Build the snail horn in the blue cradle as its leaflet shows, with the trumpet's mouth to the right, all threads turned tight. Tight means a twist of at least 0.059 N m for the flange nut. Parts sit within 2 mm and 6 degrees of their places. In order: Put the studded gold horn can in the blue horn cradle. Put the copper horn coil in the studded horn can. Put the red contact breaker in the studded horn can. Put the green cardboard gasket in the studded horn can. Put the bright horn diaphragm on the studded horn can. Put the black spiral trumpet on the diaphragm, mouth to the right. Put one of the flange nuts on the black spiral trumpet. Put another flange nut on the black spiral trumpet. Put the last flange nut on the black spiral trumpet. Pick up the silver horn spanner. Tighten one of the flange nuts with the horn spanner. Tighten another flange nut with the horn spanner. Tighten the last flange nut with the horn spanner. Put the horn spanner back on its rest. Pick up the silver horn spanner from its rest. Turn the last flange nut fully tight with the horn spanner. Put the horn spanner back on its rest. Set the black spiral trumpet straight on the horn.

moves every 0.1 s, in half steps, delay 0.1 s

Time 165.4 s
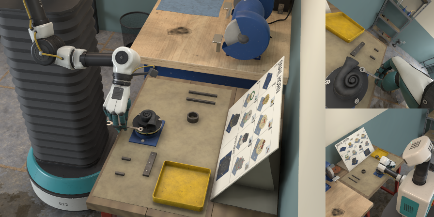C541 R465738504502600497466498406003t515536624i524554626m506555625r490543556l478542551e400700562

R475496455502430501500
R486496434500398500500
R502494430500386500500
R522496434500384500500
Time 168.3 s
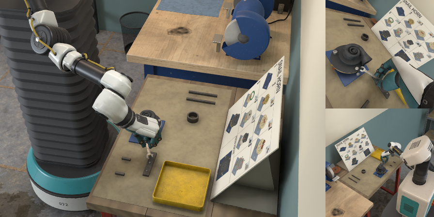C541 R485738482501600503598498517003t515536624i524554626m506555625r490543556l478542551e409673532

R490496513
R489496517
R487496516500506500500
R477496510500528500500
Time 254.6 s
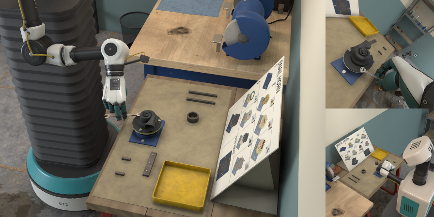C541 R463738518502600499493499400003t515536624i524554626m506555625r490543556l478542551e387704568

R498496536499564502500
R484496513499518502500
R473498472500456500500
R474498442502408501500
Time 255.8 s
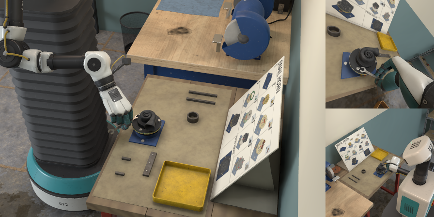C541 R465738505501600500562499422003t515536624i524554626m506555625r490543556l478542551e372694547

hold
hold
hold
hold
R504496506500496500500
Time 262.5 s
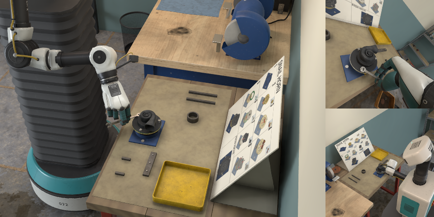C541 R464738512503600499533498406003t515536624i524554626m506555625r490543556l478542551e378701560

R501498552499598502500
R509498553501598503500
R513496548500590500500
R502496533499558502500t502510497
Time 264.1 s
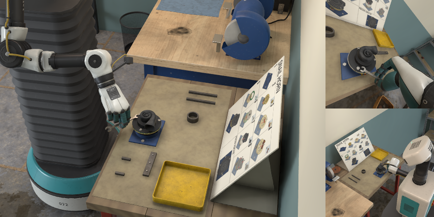C541 R464738507502600500553499415003t515536624i524554626m506555625r490543556l478542551e372696550

hold
hold
hold
hold
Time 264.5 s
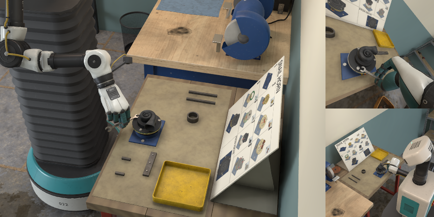C541 R464738507503600500553498415003t515536624i524554626m506555625r490543556l478542551e372696550

R504498506499498502500
R509498510
R512498513t500510497
R509498515500504500500
R498498527500536500500
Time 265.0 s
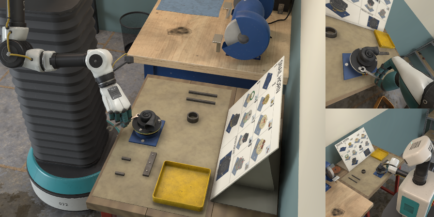C541 R465738508502600500554499416003t515536624i524554626m506555625r490543556l478542551e374697552

R486498540500572500500
R485498552500598500500
R490496556500604500500
R503496557499604502500
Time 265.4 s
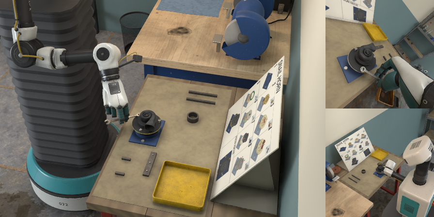C541 R463738514502600499520499402003t514536624i524554626m506555625r490543556l478542551e382703564

R507496552499598502500
R498496536499562502500
R483496510499516502500
R472496474500454500500
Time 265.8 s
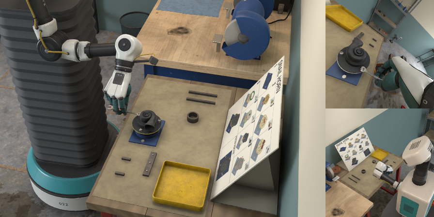C541 R464738523502600498461499408003t514536624i524554626m506555625r490543556l478542551e399705577

R476496441500408500500
R492496423500380500500
R514494424500374500500
R528494440500388500500
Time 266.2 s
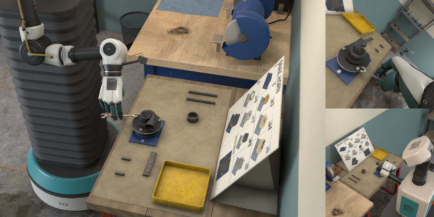C541 R460738514501600499506499400003t514536624i524554626m506555625r490543556l478542551e382704565

R534492460499410497500
R527494481499446497500
R513494494499476497500
hold
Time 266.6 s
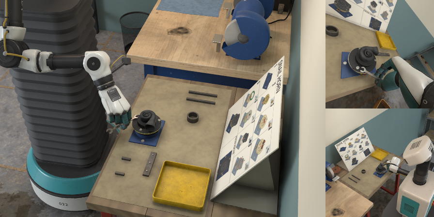C541 R465738505502600500562499421003t514536624i524554626m506555625r490543556l478542551e371694547

Rt502510497
hold
hold
hold
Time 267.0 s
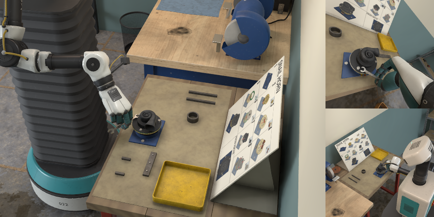C541 R465737505502600500563498423003t515536624i524554626m506555625r490543556l478542551e371693547

hold
hold
hold
hold
hold
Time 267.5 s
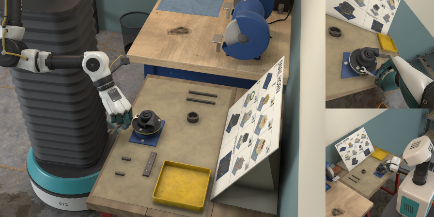C541 R465737505503600500563498423003t515536624i524554626m506555625r490543556l478542551e371693547

hold
hold
hold
hold
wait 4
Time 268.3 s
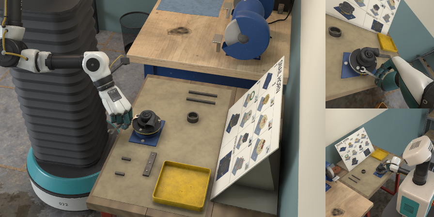C541 R465737505503600500563498423003t515536624i524554626m506555625r490543556l478542551e371693547

hold
hold
hold
hold
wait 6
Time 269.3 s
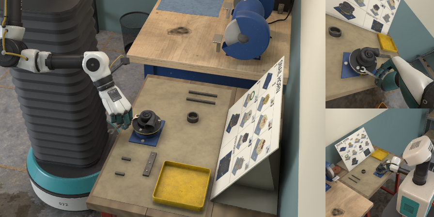C541 R465737505503600500563498423003t515536624i524554626m506555625r490543556l478542551e371693547

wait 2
R501498503
R503498503500502500500
R506500507
R507498509
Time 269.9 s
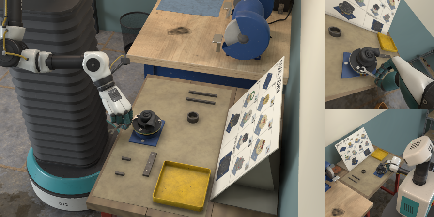C541 R465738505503600500563498422003t515536624i524554626m506555625r490543556l478542551e371694547

R507498514
R508498518500506500500
R496498526500534500500
R484498534500568500500
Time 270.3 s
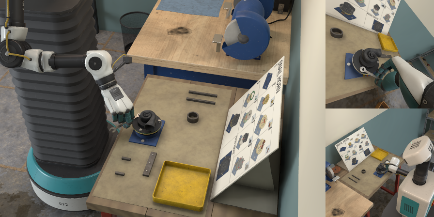C541 R466738508503600500557498418003t515536624i524554626m506555625r490543556l478542551e374697552

R479498546500590500500
R484496550500596500500
R492496553501596503500
R499498551501596503500
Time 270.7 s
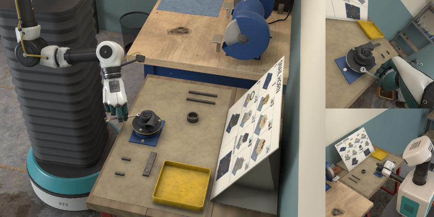C541 R463738515503600499509499400003t515536624i524554626m506555625r490543556l478542551e382703565

R509498551501596503500
R514498546499590502500
R502494533499558502500
R482496512499516502500
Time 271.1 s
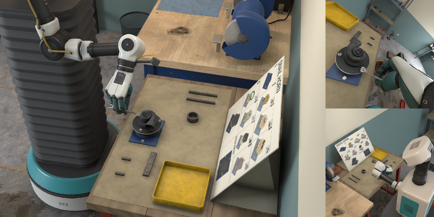C541 R465738524501600498452499412003t515536624i524554626m506555625r490543556l478542551e401704577

R469496477500454500500
R469496444500408500500
R483494424500378500500
R503494424500374500500
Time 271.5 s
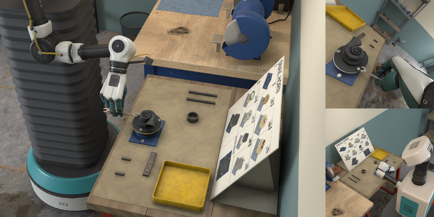C541 R460738519501600499482499402003t515536624i524554626m506555625r490543556l478542551e393705574

R521494437498388499500
R528494457499412497500
R523496479499446497500
R512496492501476498500
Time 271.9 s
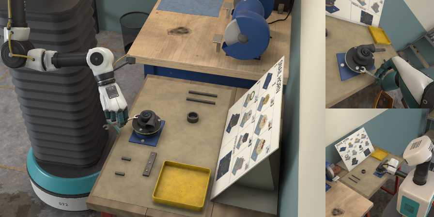C541 R463738507502600500548499412003t515536624i524554626m506555625r490543556l478542551e374698554

hold
hold
hold
hold
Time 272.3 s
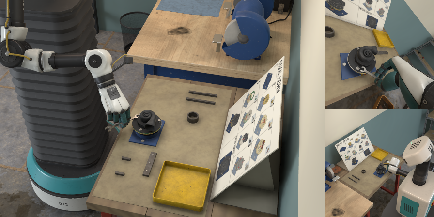C541 R464738507502600500552499415003t515536624i524554626m506555625r490543556l478542551e372696550

R501496503
hold
R503496503
R507498505500496500500
R510500508500492500500
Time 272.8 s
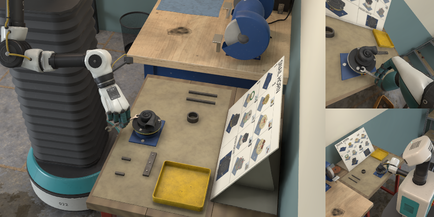C541 R464738507502600500552499415003t515536624i524554626m506555625r490543556l478542551e372696550

R512500513
R508498518500508500500
R494498530500546500500
R485498543500580500500
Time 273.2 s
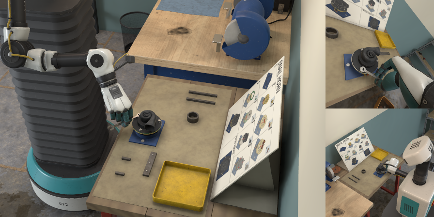C541 R466738509502600500552499414003t515536624i524554626m506555625r490543556l478542551e374697552

R485498554500600500500
R492496557499604502500
R503496557499606502500
R506496550499594502500
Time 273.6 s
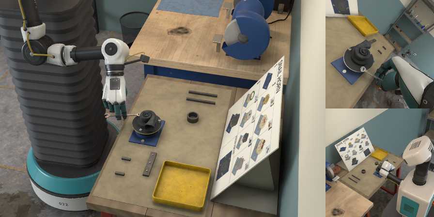C541 R463738518502600499492499400003t515536624i524554626m506555625r490543556l478542551e387705569

R494496530
R480496503499504502500
R471496465502444501500
R478494437502400501500
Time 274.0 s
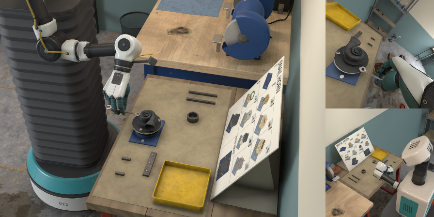C541 R461738521501600499472499404003t515536624i524554626m506555625r490543556l478542551e393705574

R497494423500376500500
R518494428498376499500
R533494444499392497500
R534494464499418497500
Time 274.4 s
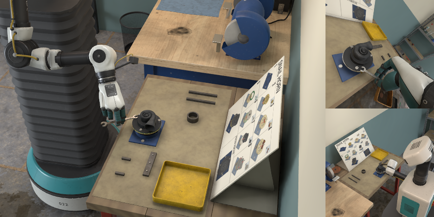C541 R462738509501600500539499408003t515536624i524554626m506555625r490543556l478542551e376700557

R524494484501452498500
hold
hold
hold
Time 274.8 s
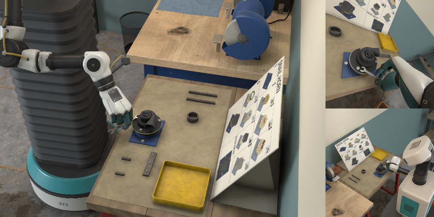C541 R465738505502600501563500423003t515536624i524554626m506555625r490543556l478542551e371693546

R499498502498500499500
R500498500
hold
Rt500510497
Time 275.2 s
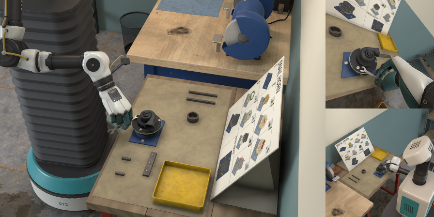C541 R465738505502600500563499423003t515536624i524554626m506555625r490543556l478542551e371693547

R505498504500498500500
R508498507501494498500
R510500513
R509498515
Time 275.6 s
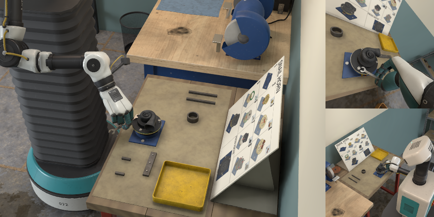C541 R466738506503600500565499424003t514536624i524554626m506555625r490543556l478542551e371694547

R502498522500522500500
R487498532500556500500
R478498543500584500500
R480498550500594500500
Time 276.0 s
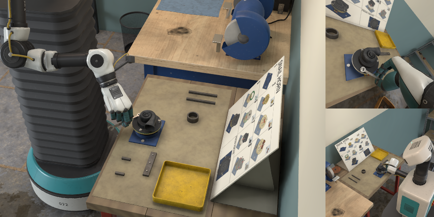C541 R465738510503600500548499412003t514536624i524554626m506555625r490543556l478542551e374698553

R487496553500598500500
R495498554502600501500
R504498553501600503500
R514498551501598503500
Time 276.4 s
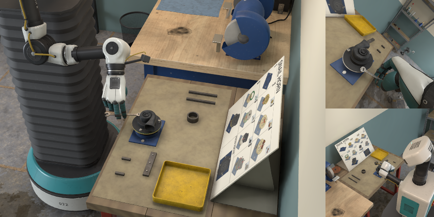C541 R463738519503600499487499401003t514536624i524554626m506555625r490543556l478542551e388705570

R508496540499572502500
R491494522
R473496491499478502500
R466498456500424500500
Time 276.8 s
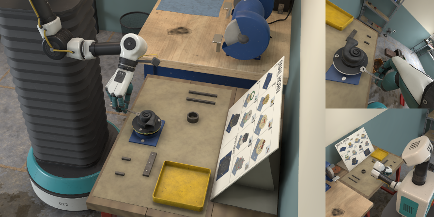C541 R463738525502600498450499414003t514536624i524554626m506555625r490543556l478542551e402704578

R476496430500388500500
R494494420500374500500
R515494431500380500500
R527494448498400499500
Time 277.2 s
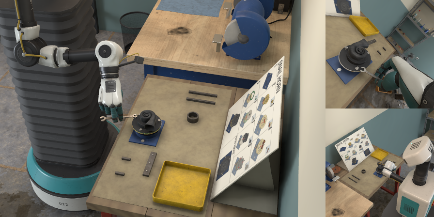C541 R460738512502600500517499402003t514536624i524554626m506555625r490543556l478542551e381703564

R526494472499432497500
R518494488
R507496499501490498500
hold
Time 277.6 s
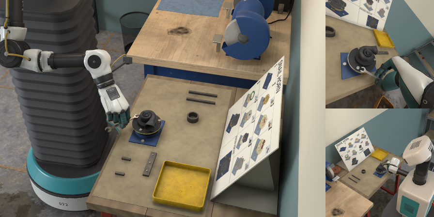C541 R464738507502600500554499416003t514536624i524554626m506555625r490543556l478542551e372696550

hold
Rt502510497
hold
hold
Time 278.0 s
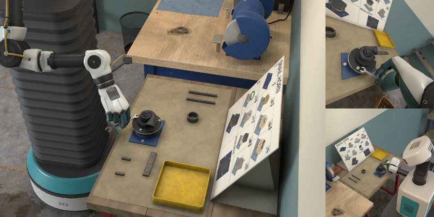C541 R464738507503600501554499416003t515536624i524554626m506555625r490543556l478542551e371695549

R503496503
R504496506499502502500
R506498507
R507500509
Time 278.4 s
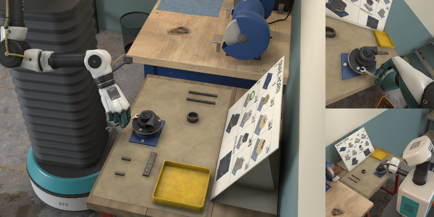C541 R464738507502600500553499415003t515536624i524554626m506555625r490543556l478542551e372696550

R510500513
R508498516500506500500
R498498527500538500500
R486498540500574500500
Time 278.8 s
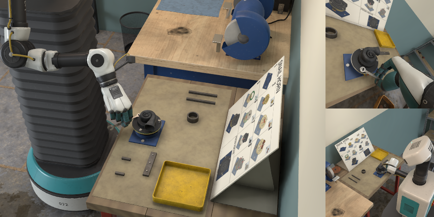C541 R465738510502600500547499412003t515536624i524554626m506555625r490543556l478542551e376699555

R485498552500598500500
R493496555499602502500
R501496556499604502500
R507496552499596502500
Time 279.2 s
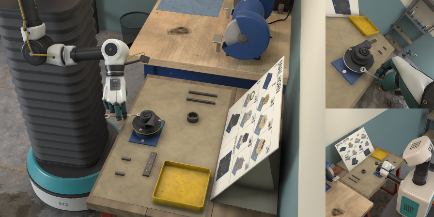C541 R463738518502600499493500400003t515536624i524554626m506555625r490543556l478542551e387705569

R498496536499562502500
R483496510499518502500
R473496472500456500500
R476496443500408500500
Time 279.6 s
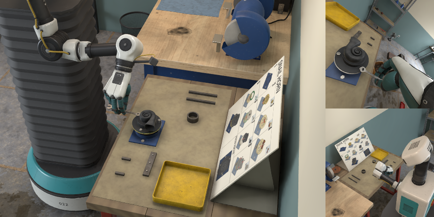C541 R462738523501600498462499408003t515536624i524554626m506555625r490543556l478542551e399705576

R492494423500378500500
R513494425500374500500
R530492441500390500500
R535494460499410497500
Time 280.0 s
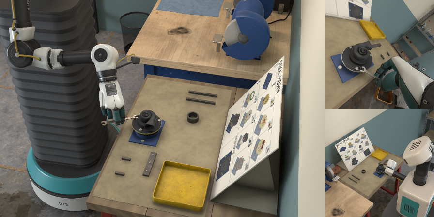C541 R461738509501600500534500406003t515536624i524554626m506555625r490543556l478542551e378701559

R525494480499446497500
hold
hold
R501496503
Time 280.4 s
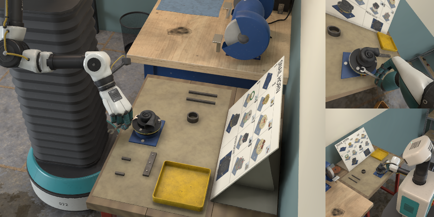C541 R465738505501600500562499422003t515536624i524554626m506555625r490543556l478542551e372694547

hold
hold
hold
R501496503500498500500
R504498506501496498500
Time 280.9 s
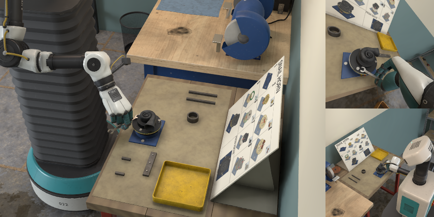C541 R465738505502600500562499422003t515536624i524554626m506555625r490543556l478542551e372694547

R507500509501494498500
R510500513
R508498516500502500500
R496498526500534500500
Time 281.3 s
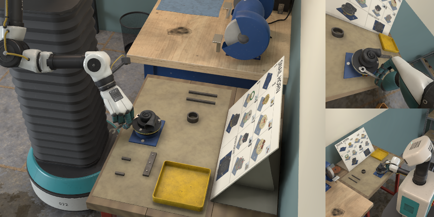C541 R467738507503600501564499423003t515536624i524554626m506555625r490543556l478542551e372695548

R483498536500568500500
R479498546500592500500
R484496550500596500500
R492498553500598500500
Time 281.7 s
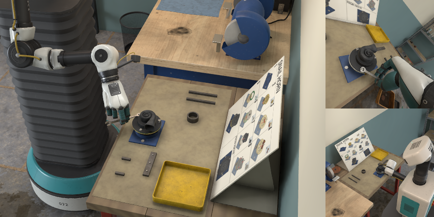C541 R464738513503600500526499404003t515536624i524554626m506555625r490543556l478542551e378701559

R498498553499598502500
R509498553501598503500
R513498548501592503500
R502496533499560502500
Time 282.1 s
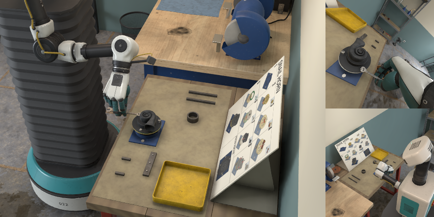C541 R464738523502600498458499409003t515536624i524554626m506555625r490543556l478542551e400704577

R484496513499516502500
R469496477500454500500
R469496444500406500500
R483494424500380500500
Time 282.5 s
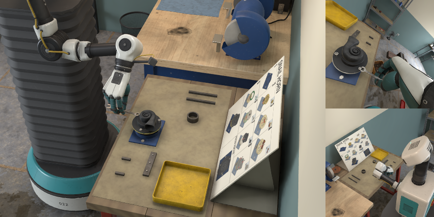C541 R461738521502600499474499404003t515536624i524554626m506555625r490543556l478542551e392705573

R503494424500374500500
R521494437498388499500
R528494457499410497500
R523494479499446497500
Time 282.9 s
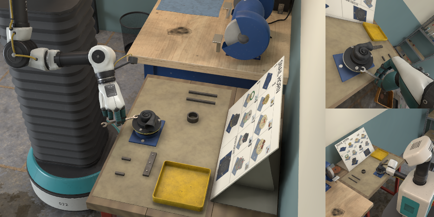C541 R462738509502600500539499408003t515536624i524554626m506555625r490543556l478542551e375700557

hold
R504496501
hold
hold
